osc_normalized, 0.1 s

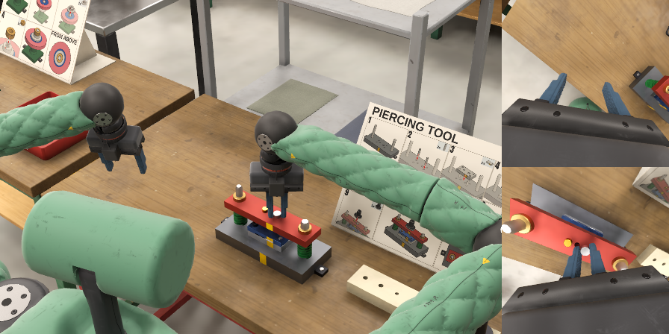R 663 95 115, 1 2 -100, 50 -87 -1, 17. L 569 430 182, 28 10 -96, 36 -93 0, 68. Camera -406 -551 1149, 67 45 -59, 52 -85 -4

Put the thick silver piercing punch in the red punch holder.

[0.001, 0.001, -0.012, 0.000, 0.000, 0.000, 0.85, 0.000, 0.000, 0.000, 0.000, 0.000, 0.000, -0.24]
